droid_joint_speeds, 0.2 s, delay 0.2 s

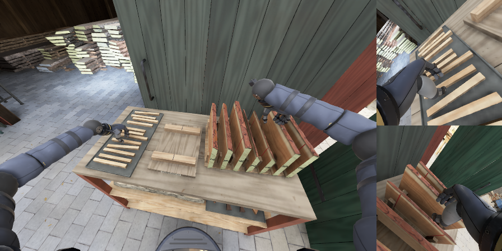R joints 82 48 -82 89 45 -115 114, 580 -399 1083, 1 -13 -99, 11 -99 13, 34, tips 15 22 124, 21 71 125, 4 72 126, -12 72 122, -27 74 109. L joints 52 57 -66 74 70 -39 4, 624 396 892, 0 0 -100, -98 21 0, 28, tips 15 -26 124, 24 -69 126, 6 -68 125, -10 -40 66, -21 -39 60. Torso joints 782. Base. Head 0 45. Camera 132 0 1496, 71 0 -71, 0 -100 0

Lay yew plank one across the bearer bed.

[0.20, -0.21, -0.44, -0.32, 0.34, 0.01, 0.40, 0.64, 0.000, 0.000, 0.000, 0.000, 0.000, 0.000, 0.000, 0.000, 0.000, 0.000, 0.000, 0.000, 0.000, 0.000, 0.000, 0.01, 0.01, 0.00, 0.02, 0.00, -0.02, 0.01, 0.71, 0.000, 0.000, 0.000, 0.000, 0.000, 0.000, 0.000, 0.000, 0.000, 0.000, 0.000, 0.000, 0.000, 0.000, 0.000, -0.008, 0.000, 0.000, 0.00, 0.00, 0.00]
